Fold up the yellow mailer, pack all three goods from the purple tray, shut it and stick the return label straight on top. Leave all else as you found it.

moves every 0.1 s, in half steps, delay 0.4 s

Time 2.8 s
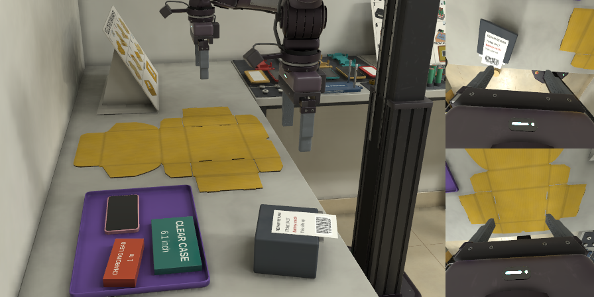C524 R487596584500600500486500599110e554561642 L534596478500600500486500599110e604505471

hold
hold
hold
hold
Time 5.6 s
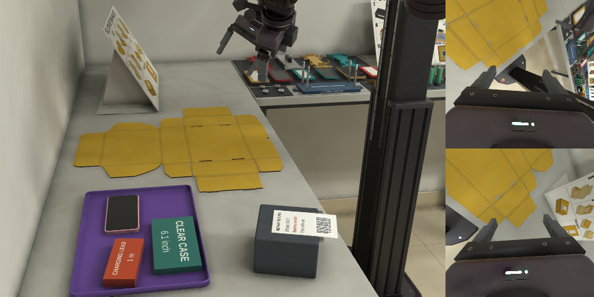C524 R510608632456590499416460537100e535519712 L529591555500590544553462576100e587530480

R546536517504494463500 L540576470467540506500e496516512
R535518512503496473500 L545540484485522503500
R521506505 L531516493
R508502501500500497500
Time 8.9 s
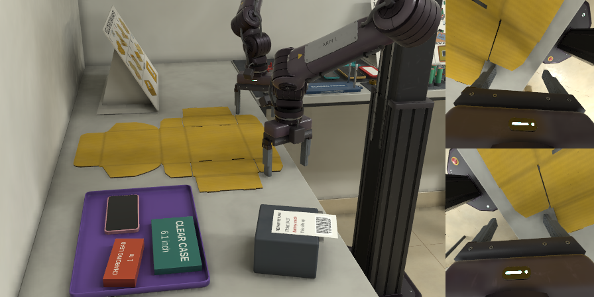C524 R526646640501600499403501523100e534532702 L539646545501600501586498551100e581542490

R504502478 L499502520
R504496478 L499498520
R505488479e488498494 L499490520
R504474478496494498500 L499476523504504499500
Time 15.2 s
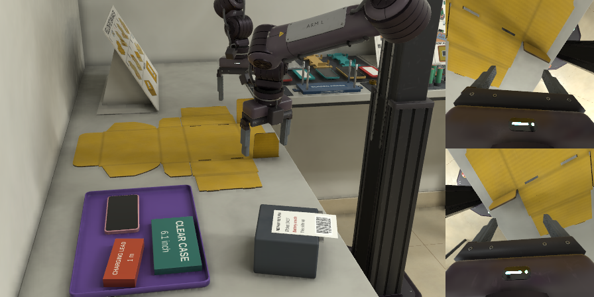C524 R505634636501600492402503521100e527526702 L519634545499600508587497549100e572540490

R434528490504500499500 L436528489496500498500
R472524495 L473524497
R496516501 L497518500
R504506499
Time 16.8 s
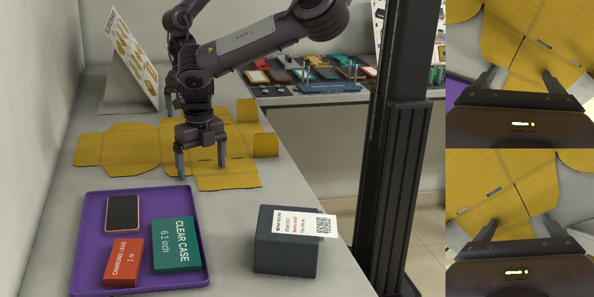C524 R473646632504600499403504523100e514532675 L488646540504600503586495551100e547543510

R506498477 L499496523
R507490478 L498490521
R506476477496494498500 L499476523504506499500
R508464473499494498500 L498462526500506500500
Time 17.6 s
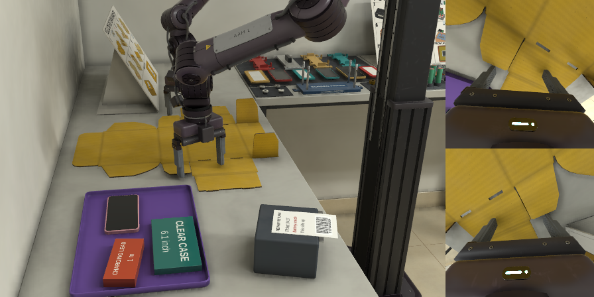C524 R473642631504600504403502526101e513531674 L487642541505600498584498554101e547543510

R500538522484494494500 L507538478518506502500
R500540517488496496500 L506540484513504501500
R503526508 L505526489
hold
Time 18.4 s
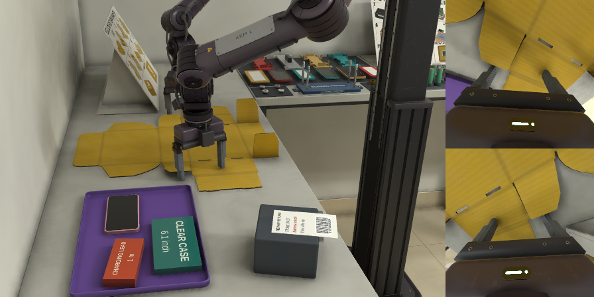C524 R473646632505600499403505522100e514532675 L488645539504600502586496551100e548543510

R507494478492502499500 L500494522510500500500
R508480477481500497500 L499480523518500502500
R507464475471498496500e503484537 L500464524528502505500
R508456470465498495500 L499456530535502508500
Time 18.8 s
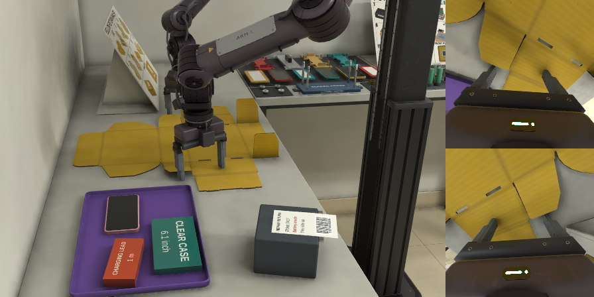C524 R473646632505600498403505522100e514533675 L488645540504600504586495551100e548544510

R509456467462498495500 L498456533538502505500
R509462464462496495500 L498462536538504505500
R505468469467496494500 L495466531533502506500
R505474469472498495500 L497474531527502503500
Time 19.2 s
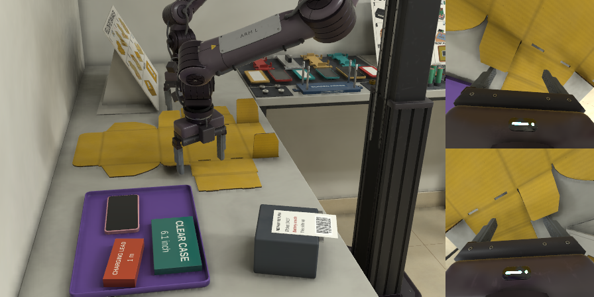C524 R474639629507598481403511523101e516530683 L487639543500598521585489551101e552543504

R507480471481500497500 L497482531519502503500
R509488464489500498500 L498488536511500502500
R509494457493500500500 L498494543507500500500
R510500454497500500500 L496500547503500500500
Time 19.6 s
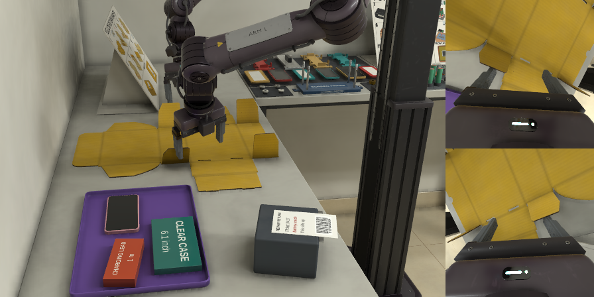C524 R475632621511590457404520517100e519530688 L486632550498590544587480546100e555543502

R509506457503500500500 L495506545497500500500
R509510457 L495512542496500501500
R510518462506500501500 L496516539496500501500
R509524467 L498522533494500499500
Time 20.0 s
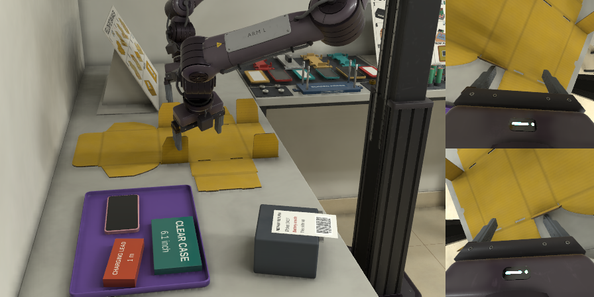C524 R476631613512587452404522516100e519531686 L485631559497587549587478545100e554545505

R507526471504498499500 L498526528
R505524479506498501500 L499524520496500501500
R504518488504500502500 L502520513496500501500
R504510495 L503512508497500500500
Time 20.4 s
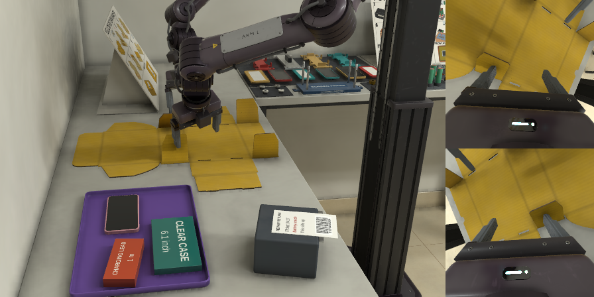C524 R478635604511588455404521517100e517534679 L483635567497589546587479545100e551547511

hold
R503492505503500500500 L502490496497500500500
R501480512506500501500 L504478488496500498500
R498466526510500500500 L506466474492500499500
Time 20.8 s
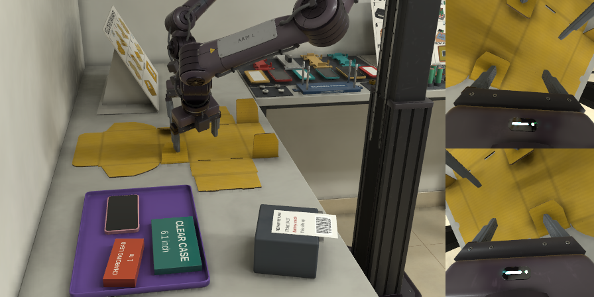C524 R478639601511590457404520517100e517536674 L483639571497590544587480546100e549547515

R497458541516500501500 L509460460484500499500e495480472
R493462553521500502500 L511464446478500496500e491478472
R492474562525498504500 L513472438476502497500
R495490562519494506500 L515488441480506499500
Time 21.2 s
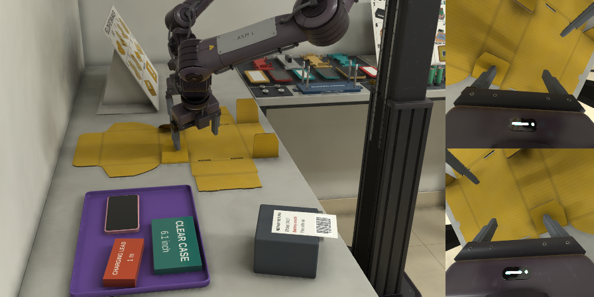C524 R478636604511592461403519518100e516534677 L483635568498592540586482547100e550546512

R499502562515488507500 L516502443482512503500
R504512580520482511500e499482523 L526512426478518503500
R511518600524482513500e507480534 L541518408476518504500
R534522601518492509500e523488547 L562522413480508502500
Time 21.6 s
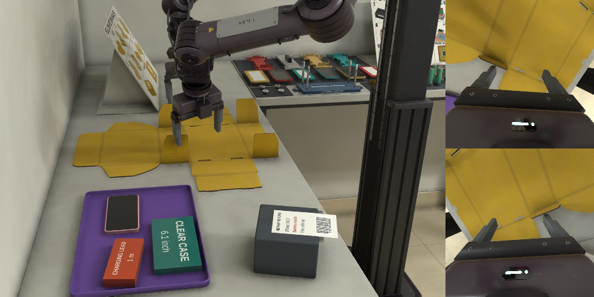C524 R476630616508597477403512519100e515529683 L486630555500597524587488548100e550543505

R557524589512504504500 L582524428486496498500
R571526585510512500500 L593526440491488497500
R572526579509516499500 L594526447492484499500
R563528566506514498500 L578530455493486497500
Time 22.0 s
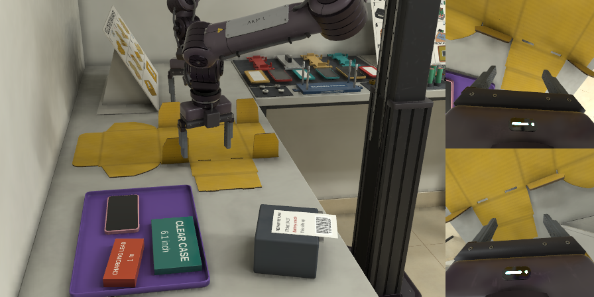C524 R480635639502600493401502510100e518525692 L497634535500600507592497540100e557540496

R548532547506510498500 L558532467495490496500
R527528525503506498500 L533528484
R508522509 L512522496500498500500
R500512500 L501512502
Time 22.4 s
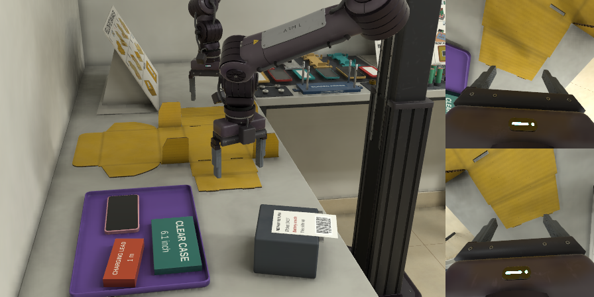C524 R494640654502600498402502520100e528525703 L514640525501600502587498549100e571538488

R502502499
hold
hold
hold
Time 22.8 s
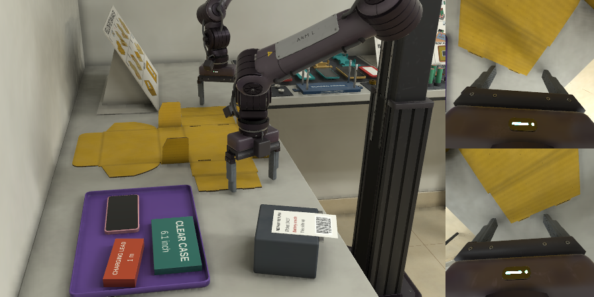C524 R497645657503600500403503523100e529526703 L518645523502600501586498551100e573538488

hold
R502502499 L500502500
R502506499 L500504503
R503504493 L501504509
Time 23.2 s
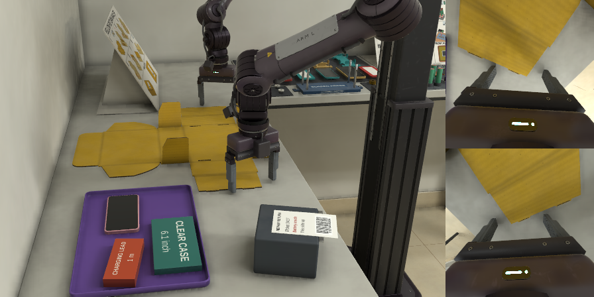C524 R497645657503600500403503522100e529526703 L518645523502600501586498551100e573538488

R505500489 L501502512
R504502488 L501502512
R504504488 L499502513
R505504482 L498502518
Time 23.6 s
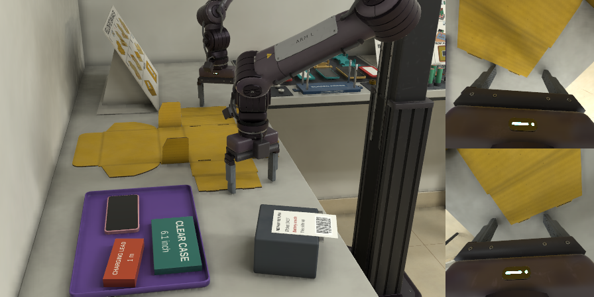C524 R497646656503600500403503522100e529527702 L517646524502600501586498551100e573539488

R504502478497498500500 L499502523
R504498478 L499498523
R504490478 L499490523
R504476478496494498500 L497476524504506499500
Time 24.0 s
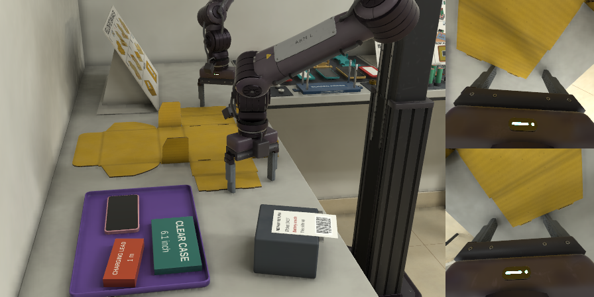C524 R497646655502600501403501524101e529528701 L517646525502600499585499552101e572540489

R506464474499494498500 L499464527502506499500
R508462470503494500500 L500462532497506500500
R508468465508492501500e476498480 L500468534492508499500
R507472461510492500500 L497472538491508497500
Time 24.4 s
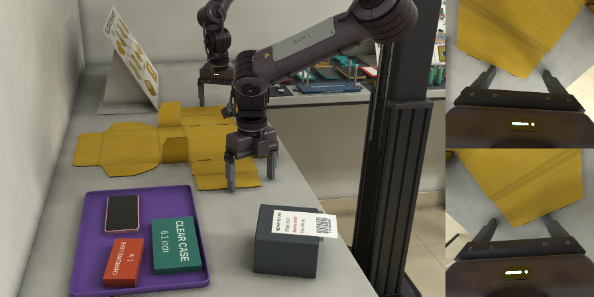C524 R497644655502600503403501525101e529527702 L517644525502600497585499553101e572540489

R506478464507492500500 L498480536495508496500
R503502493489492495500 L503502508512508499500
R499526523473492492500 L507526475527508501500
R498546528474492494500 L508546470526508502500
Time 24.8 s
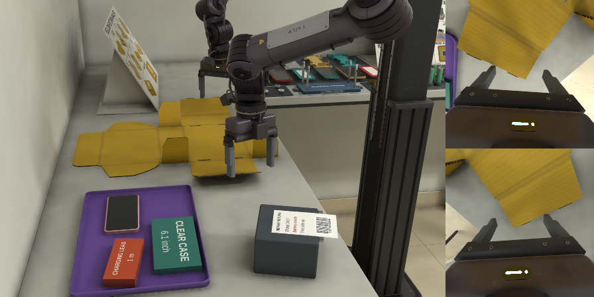C524 R498637652499599513404496526101e525526699 L517636528503599487584504554101e569541492

R499552523484496499500 L505552479517504503500
R502534513493498500500 L505536489
R501510504 L502510496
hold
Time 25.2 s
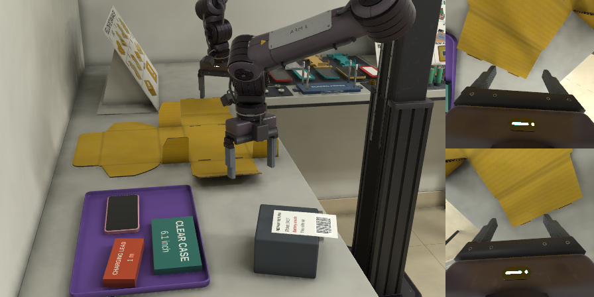C524 R497641655502600503403501524100e528525703 L517641525502600497586499552100e572539488

hold
R503498491497500500500 L500498514503500500500
R505494482492500499500 L498494526508500501500
R505480479481500497500 L497482524519500503500
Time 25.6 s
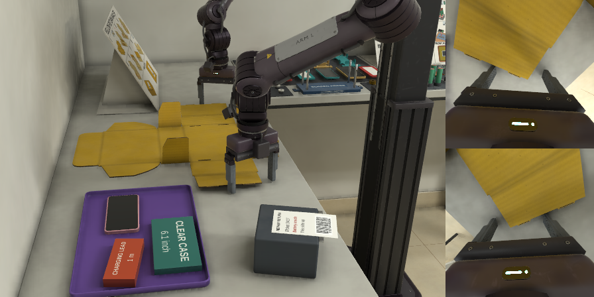C524 R497646657502600500403502523100e529527703 L517646523502600501586498551100e573539488

R506466477469498495500 L498466526531502505500
R507458471465498495500 L499458530536504506500
R508458465462498495500 L500458534538504505500
R508462463462496495500 L497464538538504505500
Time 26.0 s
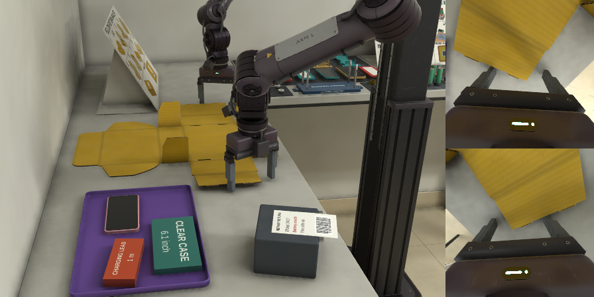C524 R497644655503600493403505524101e530525705 L517644526501600507585496552101e574538487

R506470464467496494500 L496470537535504505500
R507478468472498495500 L498478533528502502500
R507486468478498496500 L500486532521502502500
R509498467486498498500 L498498533514502502500
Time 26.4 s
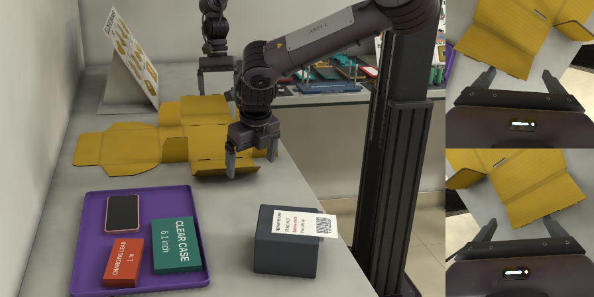C524 R498635650506594468403514521100e535521711 L516635531496594533586487549101e579534483

R509504467492498499500 L498506536508502501500
R509490464 L497490538
R508470465 L498470536
R507456458500498500500e487488499 L495458542500502500500
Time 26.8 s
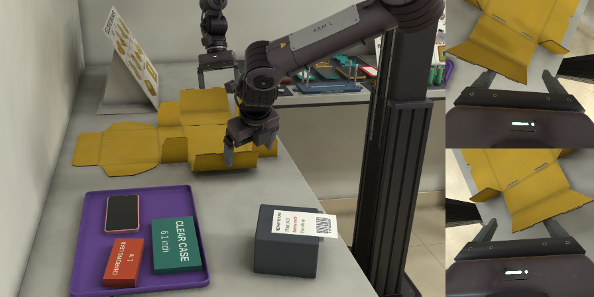C524 R499633644509588454404519518101e536521712 L515632537494588547586481547101e580534483

R511454449503498500500 L497456551497502500500
R513460438503498500500 L493460561496502498500
R512468430504498499500 L491466567496500498500e469514519
R511478429504498499500 L490478573497500500500
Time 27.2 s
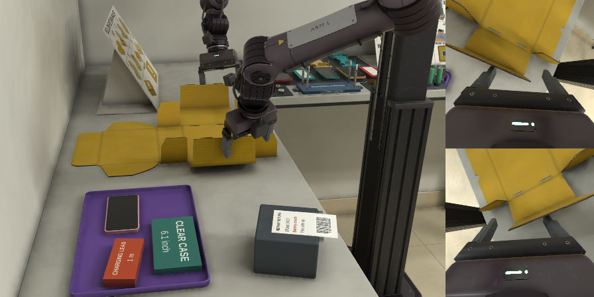C524 R500627636509588452404520518100e535520712 L514627545494588548587481546100e580535483

R513490428504500502500 L490490573496502501500
R514500432504500502500 L494500568494502499500
R513504438504500499500 L495504562
R511506449 L495508552
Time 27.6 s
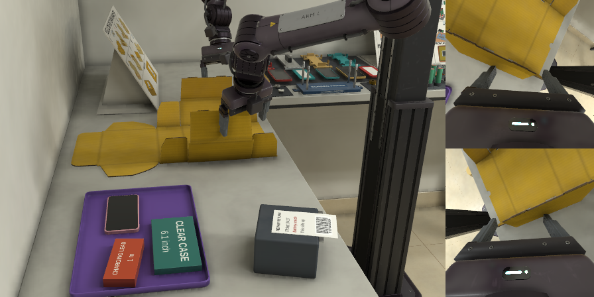C524 R502620622509589455403519518100e531522708 L512620559495589545586481547100e575538487

R507508458 L495510542
R506508474 L498506528500500500500
L500502510497500500500
R502494513504500502500 L504494488496500501500
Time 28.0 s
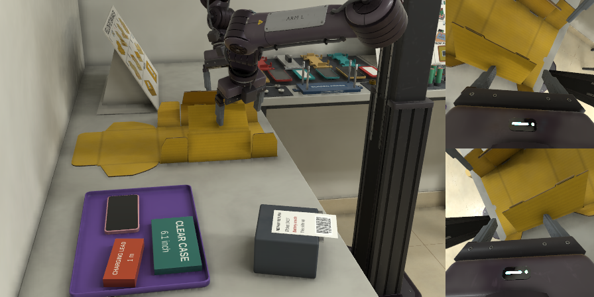C524 R504621608509590458403518519100e526528699 L510621573496590543587482547100e569544495

R498484533508498501500 L507484468493500500500
R493476553511498502500 L511478446488500496500
R490474570517500503500 L512474430483500497500
R488484581518500502500e502466528 L513484418482500498500
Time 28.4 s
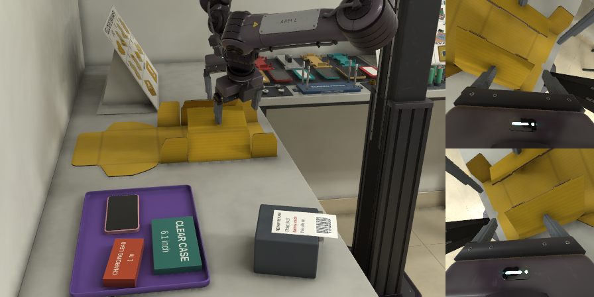C524 R505622606508591459403517519100e526529698 L509622575495591541587483547100e567545497

R489496586518500502500e505470525 L515496414483500497500
R489512583519500503500e508482519 L513512418481500497500
R490518570519500503500e501488509 L511516429481500497500
R494490543514498502500 L508490455486502498500
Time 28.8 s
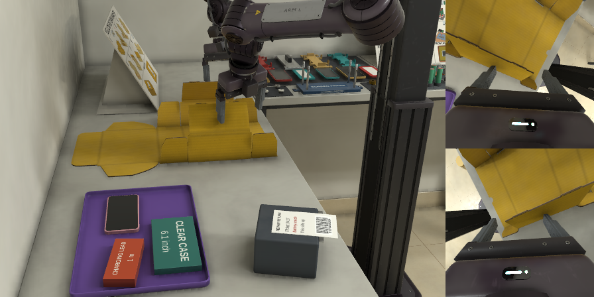C524 R502617620507595470403513520100e527522704 L512617561497595531586487549100e569539490

R491456516506494501500 L497458482493506500500e481476487
R475448496502476506500 L473448497496524505500e450462488
R454458483502456510500 L452458501496544508500e428458499
R447478481504452509500 L443476503494548509500e430464507
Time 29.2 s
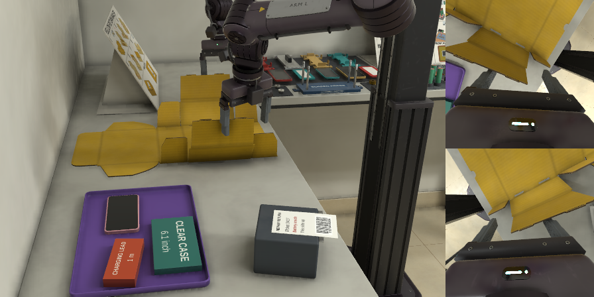C524 R500618635505598482403509521100e528518707 L514618546499598518586491550100e570535486

R454494483504460509500 L452492504493540507500e442472511
R478498489502478506500 L475498503496524505500e464484508
hold
hold
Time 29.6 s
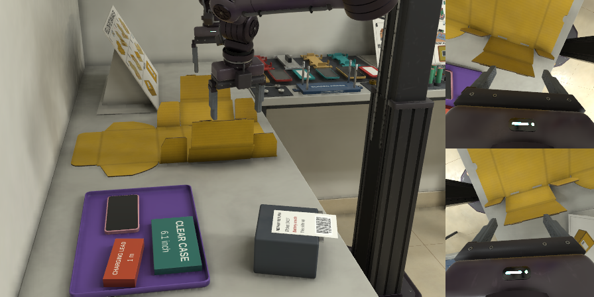C524 R491609632504599485400503495100e522515704 L505609546498599515597498525100e558527485

hold
R500500500
R497500500500498500500
L497500500
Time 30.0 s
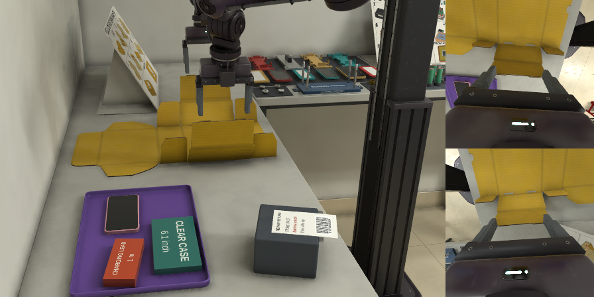C524 R488609631502599486401500485100e520515702 L501609546498599514599500515100e554525485

L500500500
hold
hold
hold
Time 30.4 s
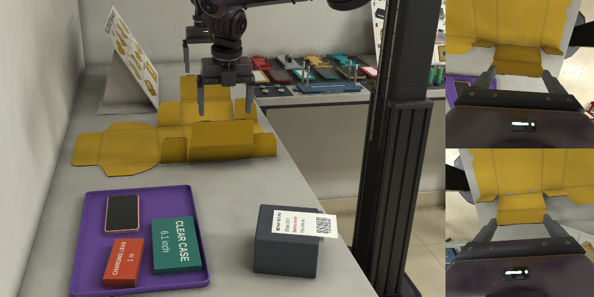C524 R488609631503599486401500484100e520515702 L501609546498599514599500515100e554525486

hold
R480504482504510499490 L496504525502500499508
R457510462510520500500 L490510556503500500500
R430518444516528501500 L483518585504500502500
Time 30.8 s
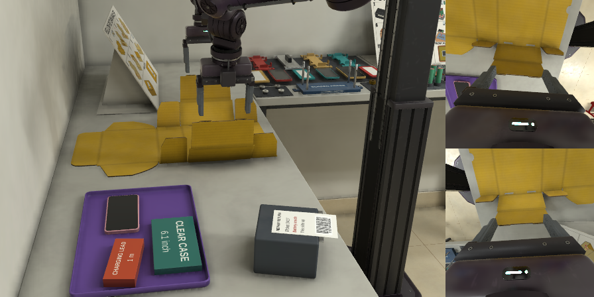C524 R488609631502599486401500484100e520515702 L501609546498599514599500515100e554525486

R414528433517532500500 L478528605506500501500
R416546442513524501500 L481544609506500501500
R427566458508514501500 L485558605506500501500
R456574479504508502500 L492568593
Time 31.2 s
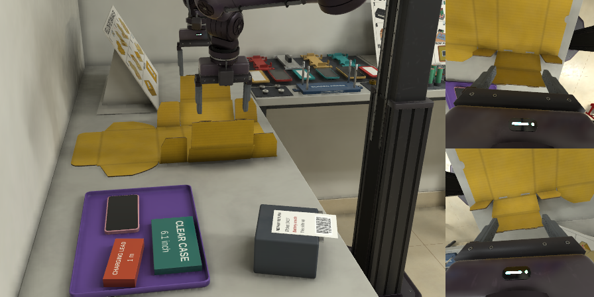C524 R479612624501600493400501498090e513519689 L499612557497599516599500515108e549529492

R483572493 L493576578504500502500
R496558501 L497588548
R501540502 L501590519
R503518500 L501566502
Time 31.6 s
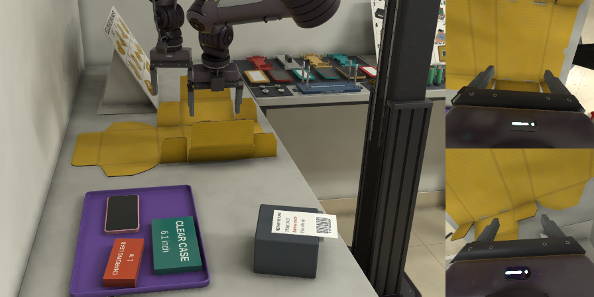C524 R463625613501600500401501511090e506524665 L494625580498598519599499515108e541538510

R504504499 L499538496
R510500500 L502522496
R517498503 L503514498
R518492505 L503514500
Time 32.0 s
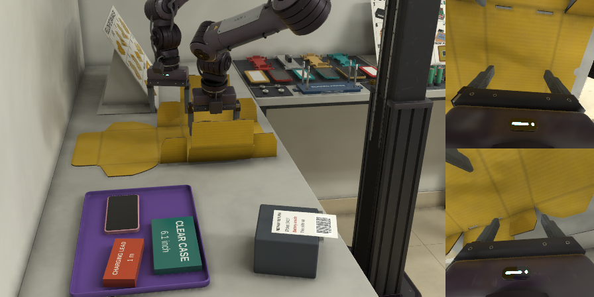C524 R462635614500600500401501511090e508528659 L494642587498598520599499515108e540543520

R517488503 L504520499
R519484503 L503522498
R526482506502498499500
R534480510500490497500
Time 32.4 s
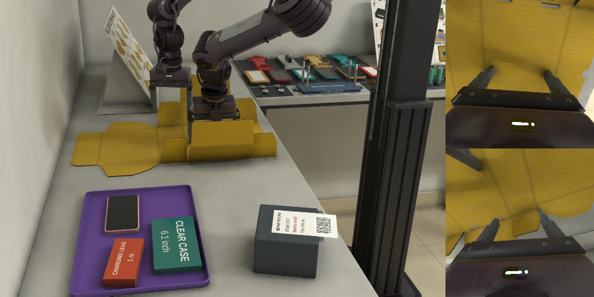C524 R464634614500600500401500511091e508528662 L494645587497598521599500515108e541544522

R542480515500482497500e501486536
R549482517500478497500
R553488517502478496500
R555496516501478494500
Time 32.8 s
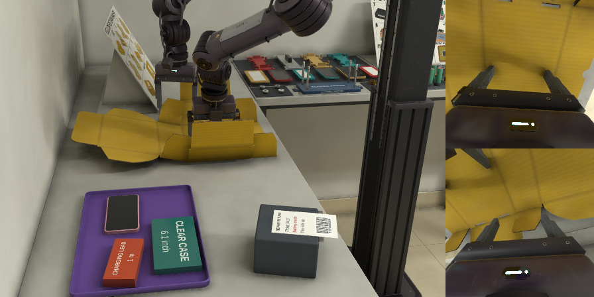C524 R469630614499600500400499508091e509527668 L494645587497598521599500515108e541544522

R554502514501478494500
R552510512501486494500
R550516509501494494500
R543522506
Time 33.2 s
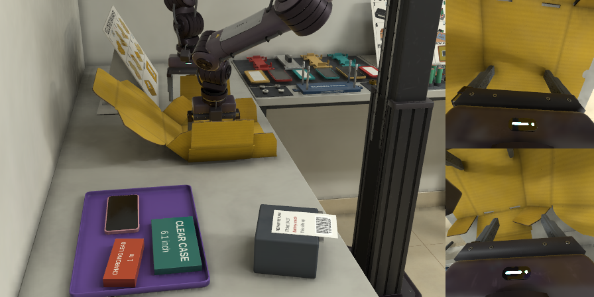C524 R478626617498600500400498492091e510525677 L494645587497598520599500515108e540544522

R538524505
R529524504
R521522502
R512518504
